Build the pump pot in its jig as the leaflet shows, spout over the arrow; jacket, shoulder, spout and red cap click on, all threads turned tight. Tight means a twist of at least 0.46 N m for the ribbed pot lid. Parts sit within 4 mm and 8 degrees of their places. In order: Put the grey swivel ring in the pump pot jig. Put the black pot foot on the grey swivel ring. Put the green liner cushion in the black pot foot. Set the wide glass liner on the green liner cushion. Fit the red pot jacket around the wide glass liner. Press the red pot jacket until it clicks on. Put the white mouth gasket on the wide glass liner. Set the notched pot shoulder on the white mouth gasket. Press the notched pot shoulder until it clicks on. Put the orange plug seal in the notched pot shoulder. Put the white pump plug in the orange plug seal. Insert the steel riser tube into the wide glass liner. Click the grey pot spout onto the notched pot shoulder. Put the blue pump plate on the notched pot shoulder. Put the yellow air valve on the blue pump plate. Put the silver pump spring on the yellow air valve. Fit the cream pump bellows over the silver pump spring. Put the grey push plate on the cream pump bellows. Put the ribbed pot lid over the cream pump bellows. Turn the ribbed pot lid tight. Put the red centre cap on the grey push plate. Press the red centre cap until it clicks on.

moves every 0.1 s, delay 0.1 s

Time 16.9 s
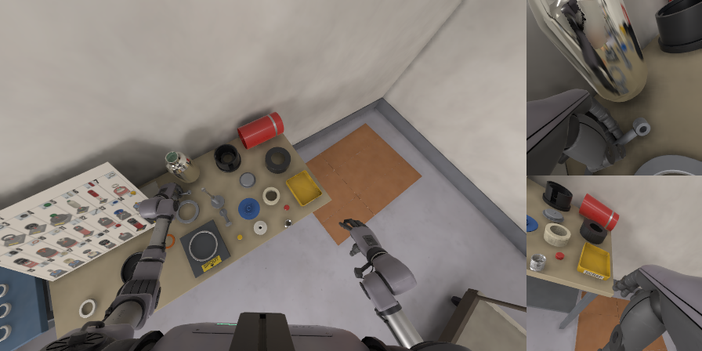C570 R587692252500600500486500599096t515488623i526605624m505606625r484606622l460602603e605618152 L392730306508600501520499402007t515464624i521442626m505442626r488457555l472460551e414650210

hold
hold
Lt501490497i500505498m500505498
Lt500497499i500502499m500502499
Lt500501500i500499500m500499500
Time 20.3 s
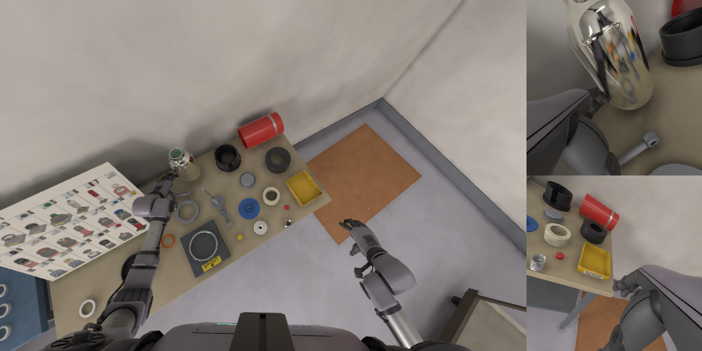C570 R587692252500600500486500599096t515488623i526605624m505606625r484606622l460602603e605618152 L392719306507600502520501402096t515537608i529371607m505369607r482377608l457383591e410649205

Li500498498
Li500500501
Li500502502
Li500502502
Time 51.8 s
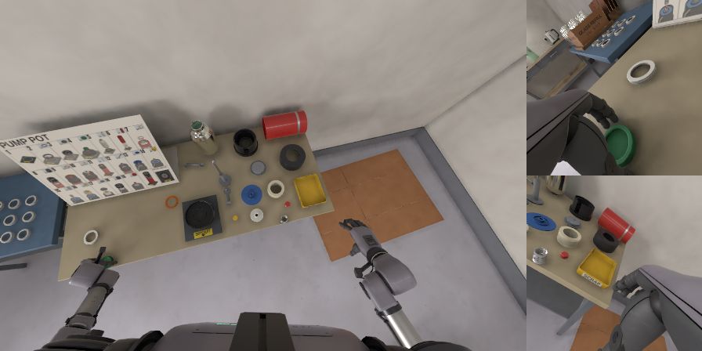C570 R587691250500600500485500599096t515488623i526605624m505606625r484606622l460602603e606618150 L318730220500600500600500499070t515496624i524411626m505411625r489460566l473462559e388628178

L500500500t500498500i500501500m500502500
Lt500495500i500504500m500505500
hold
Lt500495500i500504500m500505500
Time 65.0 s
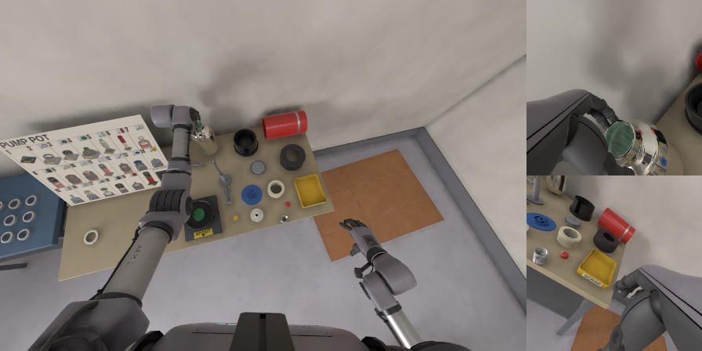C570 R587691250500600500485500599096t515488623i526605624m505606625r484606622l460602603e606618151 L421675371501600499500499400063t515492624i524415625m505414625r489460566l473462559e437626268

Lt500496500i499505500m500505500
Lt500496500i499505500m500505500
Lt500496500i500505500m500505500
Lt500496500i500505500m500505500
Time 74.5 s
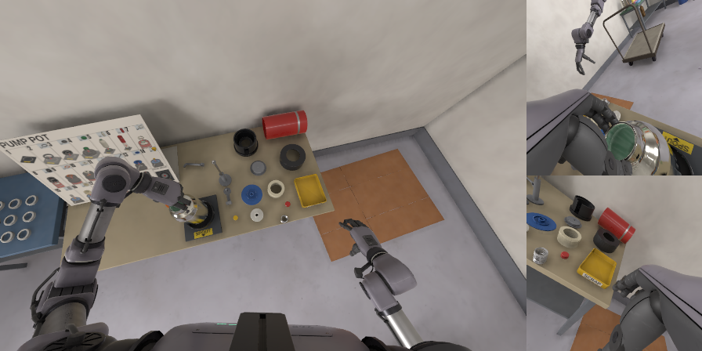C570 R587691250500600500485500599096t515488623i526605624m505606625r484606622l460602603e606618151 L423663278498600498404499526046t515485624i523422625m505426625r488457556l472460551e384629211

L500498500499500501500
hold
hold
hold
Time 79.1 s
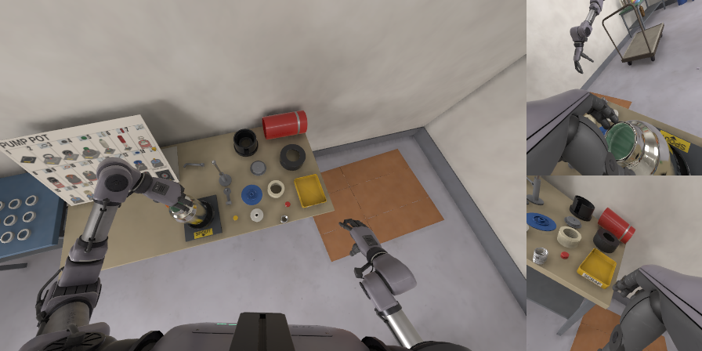C570 R587691250500600500485500599096t515488623i526605624m505606625r484606622l460602603e606618151 L422665278497600497404498526068t515495625i524412626m505412626r489460565l473462558e385630211

L499483500r500500501
L499479500
L500481500
L500489500
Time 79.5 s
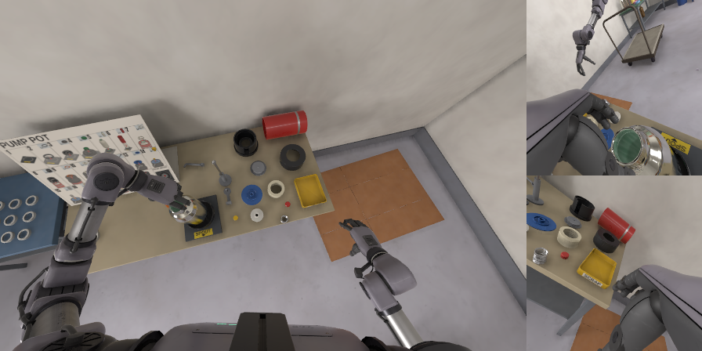C570 R587691250500600500485500599096t515488623i526605624m505606625r484606622l460602603e606618151 L421658278497600497404498526067t515494625i524412626m505412626r489460566l473462559e381626212

hold
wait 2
L500500500t500501500i500498500
Lt499509500i501488498m500494499r500500503l500500501
Lt499524496i503473491m500481495r500495521l500501512
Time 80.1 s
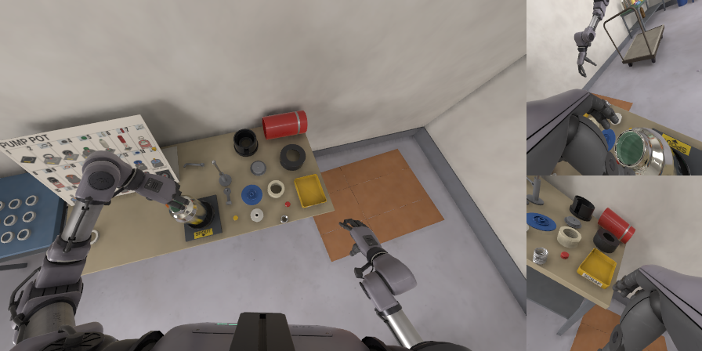C570 R587691250500600500485500599096t515488623i526605624m505606625r484606622l460602603e606618151 L421656278497600497404498526067t515494625i524412626m505412626r489460566l473462559e379623213

Lt500535489i504467486m500465487r498462546l497485537
Lt501534482i503470484m500466484r494423539l489444542
Li502480486r493418517l482414510
Li501489491m500486490r495446494l484427486
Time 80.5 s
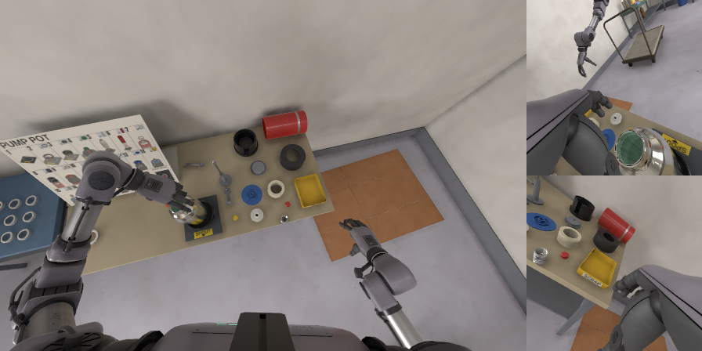C570 R587691250500600500485500599096t515488623i526605624m505606625r484606622l460602603e606618151 L421656278497600497404498526096t515528616i528379613m505380615r487428612l471448597e379623213

Lr498478491
Lt500501499r499489493
Lr499492495l499498497 B501500498
B507498489
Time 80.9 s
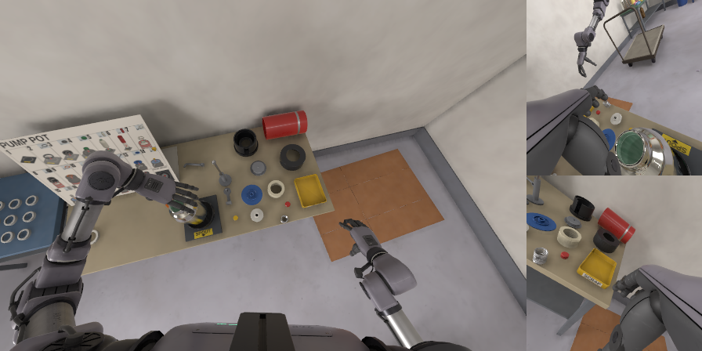C570 R587691250500600500485500599096t515488623i526605624m505606625r484606622l460602603e606618151 L421656278497600497404498526096t515537607i529368604m505367605r482372605l455376583e379623213

B517495475
B527492460
B536489448
B543486437
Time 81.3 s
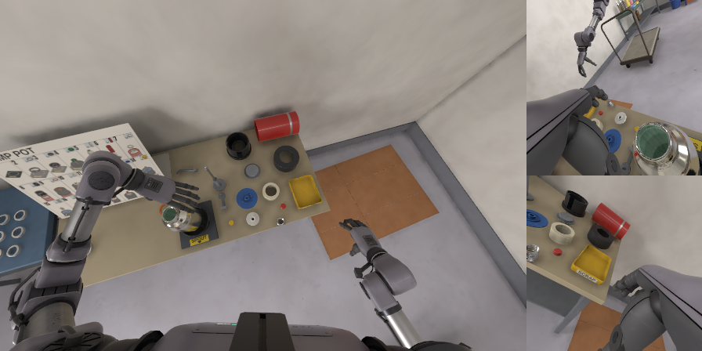C570 R587692252500600500489500599096t515488623i526605624m505606625r484606622l460602603e602619152 L422657286497600497405498530096t515537607i529368604m505366605r481367602l455375582e378624223

L501500501 B547484430
B549483427
B549483426
B547484429
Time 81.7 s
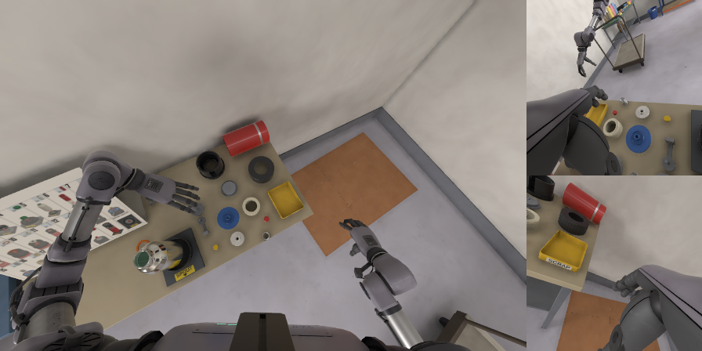C569 R586687253500600500489500599096t515488623i526605624m505606625r484606622l460602603e602613153 L422652286497600497405498530096t515537607i529368604m505366605r481367602l455375582e378619223

B544485434
B538488444
B529491457
B520494469
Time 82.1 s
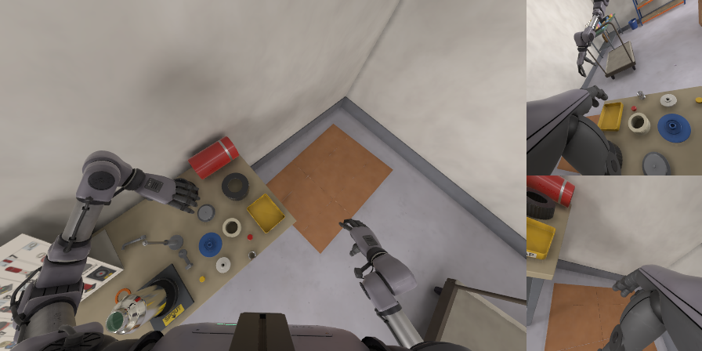C569 R588684253500600500488499599096t515488623i526605624m505606625r484606622l460602603e604611152 L424649286497600497404498529096t515537607i529368604m505366605r481367602l455375582e379617222

B510497484
hold
hold
hold
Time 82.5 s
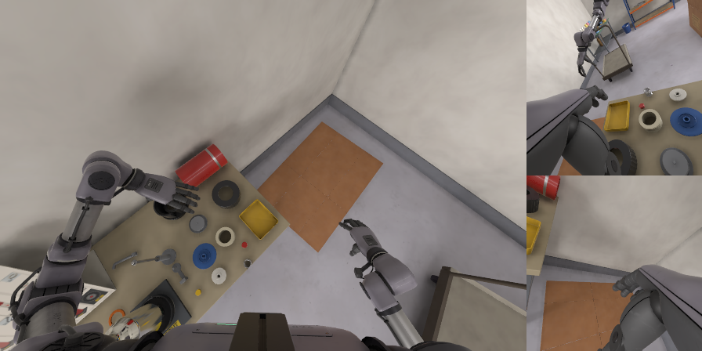C570 R586688251500600500486500599096t515488623i526605624m505606625r484606622l460602603e604615151 L421653280497600497404498527096t515537607i529368604m505366605r481367602l455375582e378620216

hold
hold
hold
L500503505500493500500t500499501i500502502m500502502r500502502l500501502
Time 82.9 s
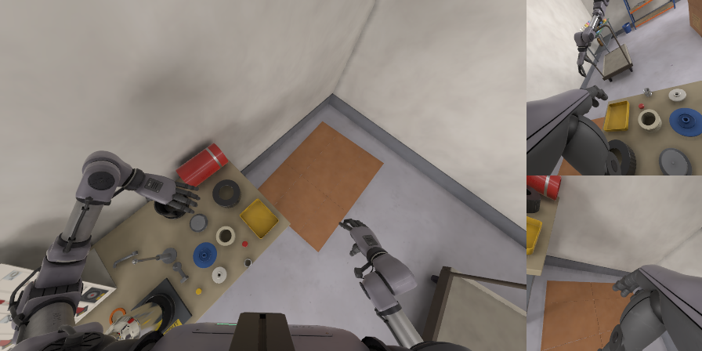C570 R586688251500600500486500599096t515488623i526605624m505606625r484606622l460602603e604615151 L421653280497600497404498527096t515537607i529368604m505366605r481367602l455375582e378620216

L501507512500486500500t500496503i499506505m500506505r501506505l501504505
L502510518501478500500i499509508m500509508r501509508l502507508
L503513522501473500500t500495503m500505504r501505505l501504504
L503514523501470500500t500496503m500505504r500505504l501502503
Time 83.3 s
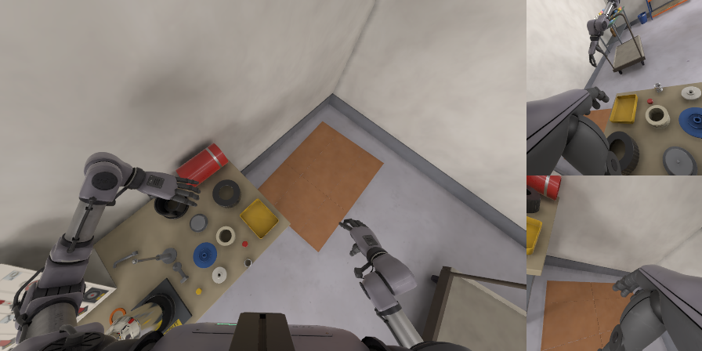C570 R586688251500600500486500599096t515488623i526605624m505606625r484606622l460602603e604615151 L422656285498600497400498508096t515535609i528373609m505372610r482372606l456379587e379621215

L503514524501469501500t500496504i500503503m500504503r500504503l500501502
L503514524501470501500i500501500m500500501l501503504
L503515525501469500500t499491505i500505503m500503501
L503514524501469500500t499499502i500501501m500501501
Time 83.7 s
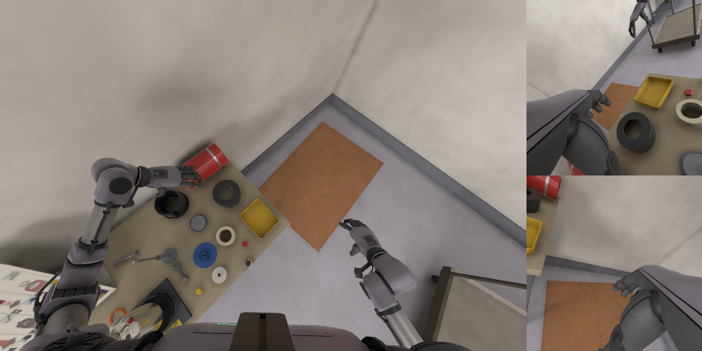C570 R586688251500600500486500599096t515488623i526605624m505606625r484606622l460602603e604615151 L423662295498600496407497464096t516530613i528378613m505377614r482378611l457382590e385628213

L502514524502469501500t500495503i500503502m500502501
L503515524502469501500t500490505i500505502m500503501
L503514524501470501500t500502499i500499500m500499500
L503514524501469501500t500505498m500499501
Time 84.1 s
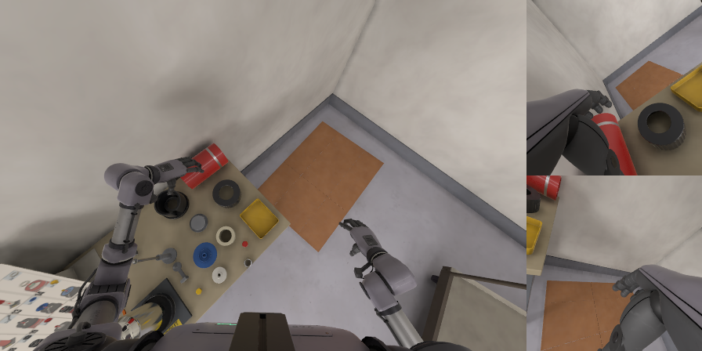C570 R586688251500600500486500599096t515488623i526605624m505606625r484606622l460602603e604615151 L424668305500600497432498427096t515524617i527382615m505378615r482378612l457384592e399639212

L503514525501469501500m500499500
L503514524501470501500i500499499
L503514524501469501500t500502499
L503514525501469502500
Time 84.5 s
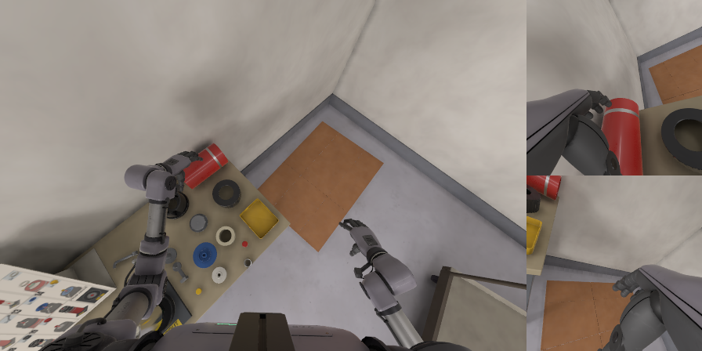C570 R586688251500600500486500599096t515488623i526605624m505606625r484606622l460602603e604615151 L424674315501600497470498405096t515528615i528379615m505378615r482378612l457384592e420648217

L504515525501469502500
L503514525501469501500
L503514524501469501500
L503514524501469502500
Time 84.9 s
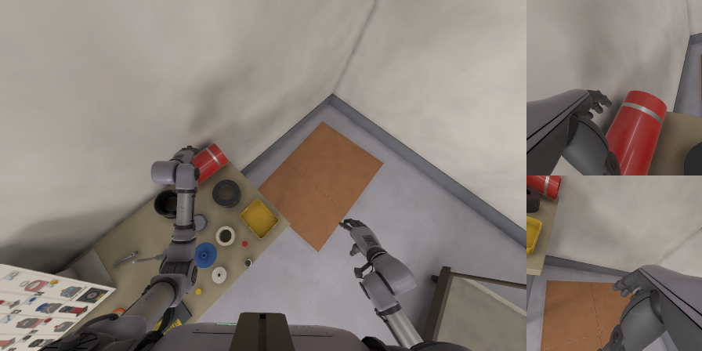C570 R586688251500600500486500599096t515488623i526605624m505606625r484606622l460602603e604615151 L426680326501600499516498401096t515529615i528379614m505378615r482378612l457384592e439650225

L504515525501470502500
L502517524501472501500
L499519522501476501500
L496522517500486501500
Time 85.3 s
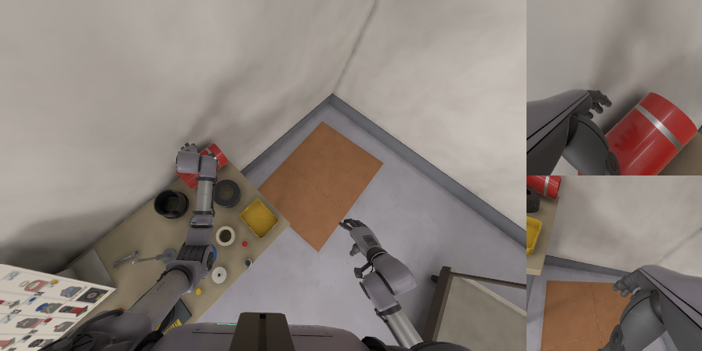C570 R586688251500600500486500599096t515488623i526605624m505606625r484606622l460602603e604615151 L426687336501600500556499417096t515529615i528379614m505378615r482378612l457384592e450647235

L494522511500495500500
L495515505
hold
hold
